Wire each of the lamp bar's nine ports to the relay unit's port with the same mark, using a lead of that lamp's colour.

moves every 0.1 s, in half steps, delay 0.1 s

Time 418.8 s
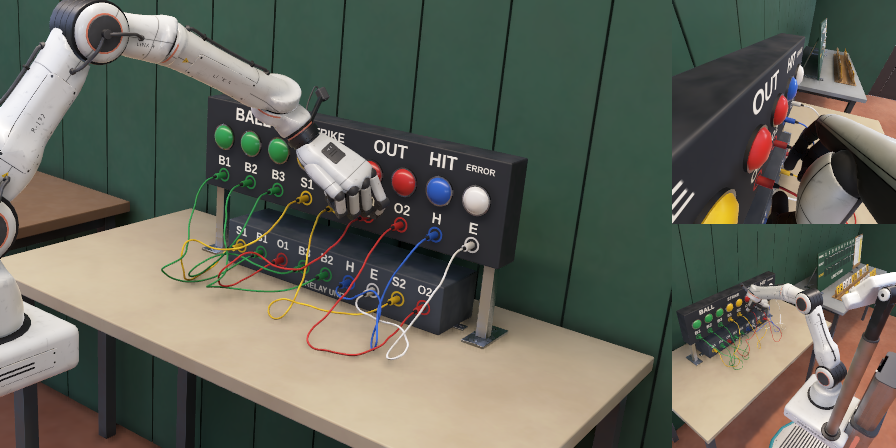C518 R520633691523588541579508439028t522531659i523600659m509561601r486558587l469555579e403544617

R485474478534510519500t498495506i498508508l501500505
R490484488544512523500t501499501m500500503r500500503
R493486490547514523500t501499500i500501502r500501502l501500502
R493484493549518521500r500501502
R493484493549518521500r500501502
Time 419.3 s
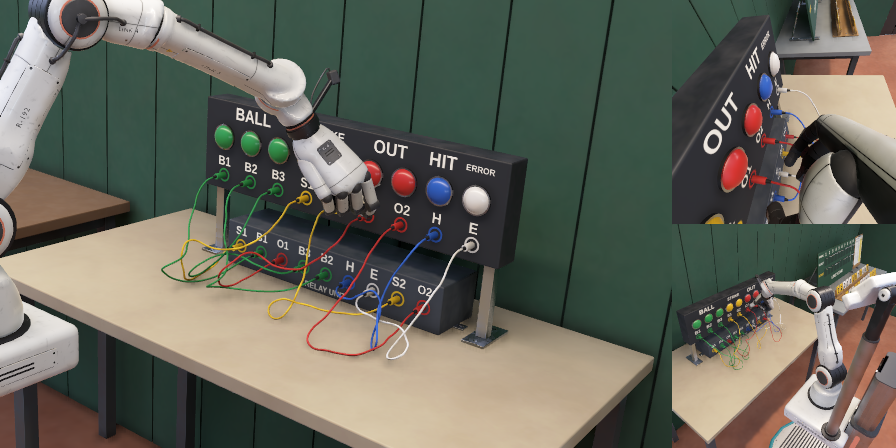C518 R517628690515572568568542440037t521526666i521607667m509562605r486556592l470556584e400540609

R494486494549518521500
R496486493549520519500
R494488492546522516500
R493490490543522513500
R493496487538522509500
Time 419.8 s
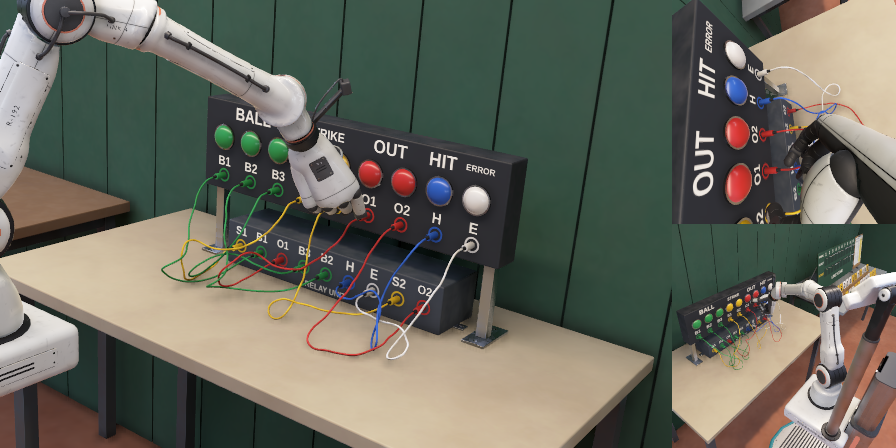C518 R515622690521539589547576455037t521526666i522607667m509562605r486557594l470556585e397537602

R490498482531518502500
R482508469510510487500
R478518460489500473500
R473524458474490467500
R474526461462486464500
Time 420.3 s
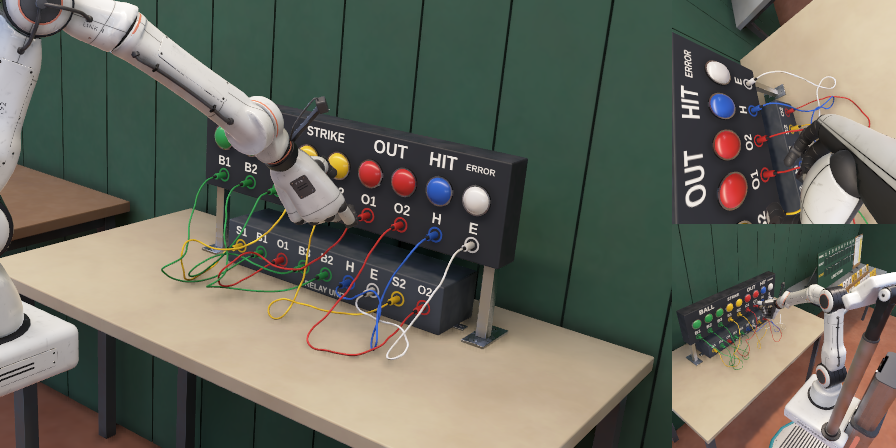C518 R512623682532526591552575460037t521526666i522607667m509562605r486557594l470556585e390534598

R475526465458484466500
R475528468461484468500
R480524475468488475500
R484518482476492485500
R488516483478492488500
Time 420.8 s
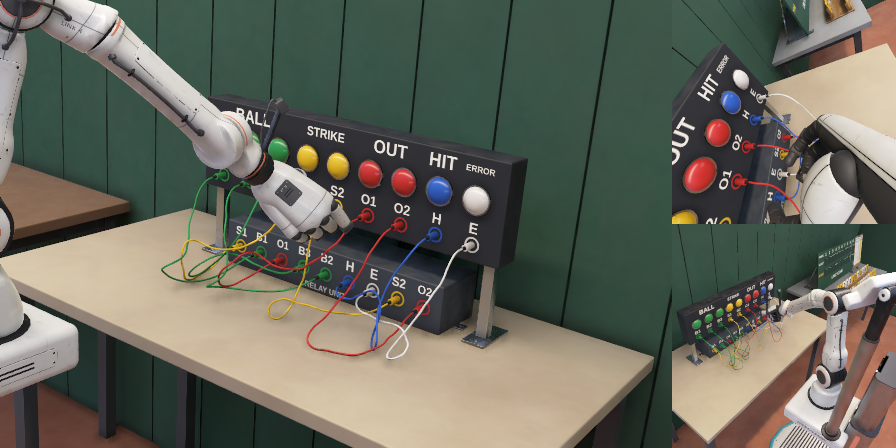C518 R506630674531547583575541449037t521526666i522607667m509562605r486557594l470556585e384532595

R488514483478494488500
R484516479474492487500
R474524470463488481500
R466532460457488478500
R458538452456494483500
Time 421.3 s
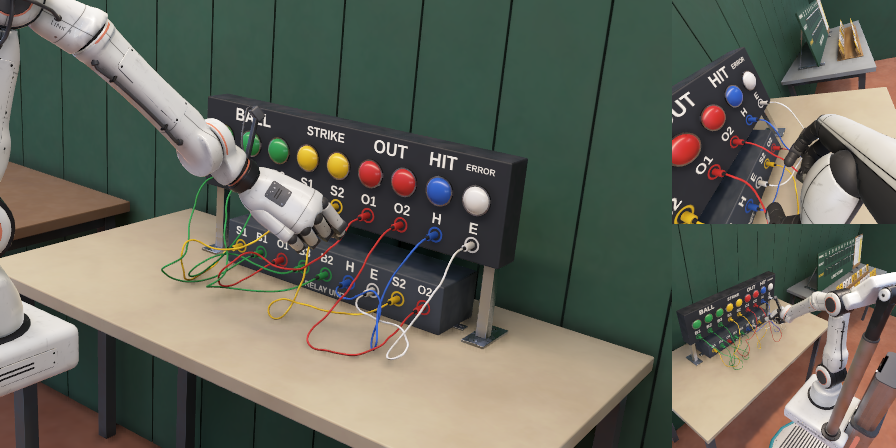C518 R500637665533566567585510448037t521526666i522607667m509562605r486557594l470556585e379531594

R458534452466504490500
R466528460482512499500
R475522471492514506500
R485514481497512506500
R491508489499508504500
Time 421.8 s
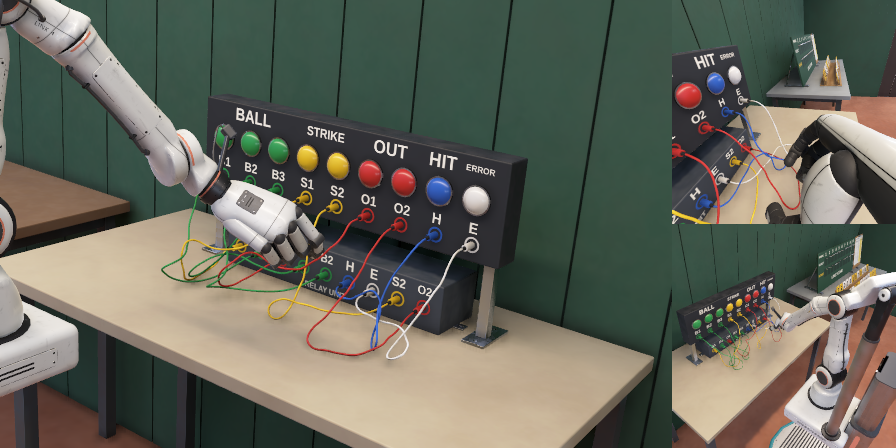C518 R492644654539576552581499442037t521526666i522607667m509562605r486557594l470556585e376531593

R497504497500504503500
hold
R500502500
hold
hold
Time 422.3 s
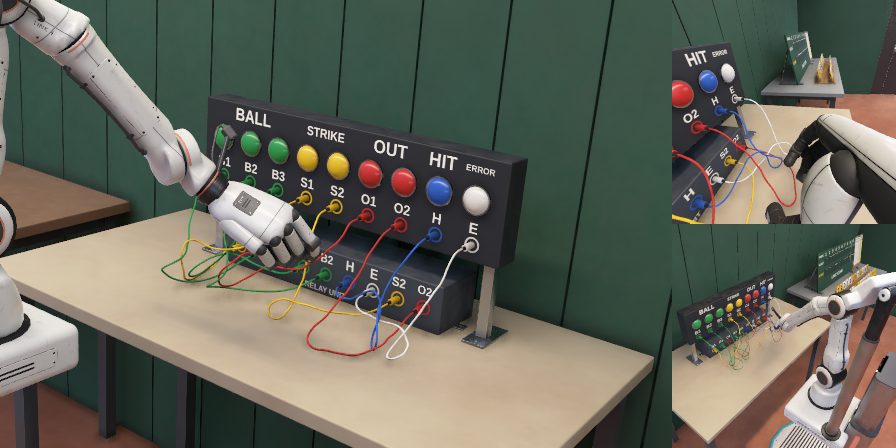C518 R491645654539576551580500439037t521526666i522607667m509562605r486557594l470556585e376531593

hold
hold
hold
hold
hold
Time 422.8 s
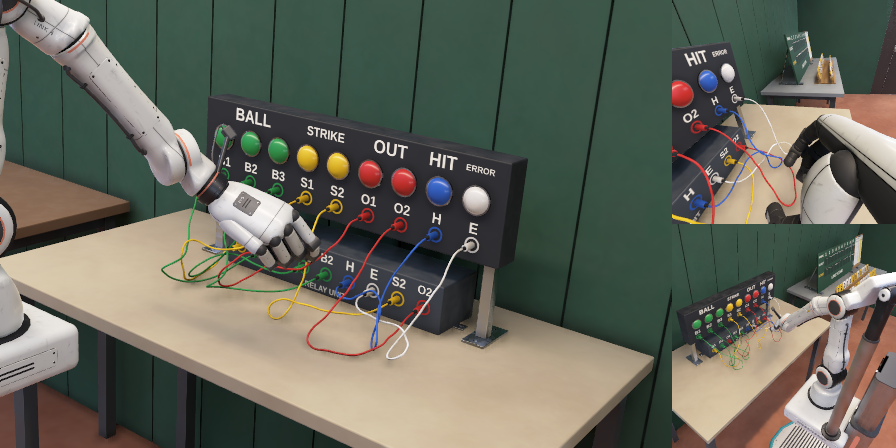C518 R491645654539576551580500439037t521526666i522607667m509562605r486557594l470556585e376531593

done
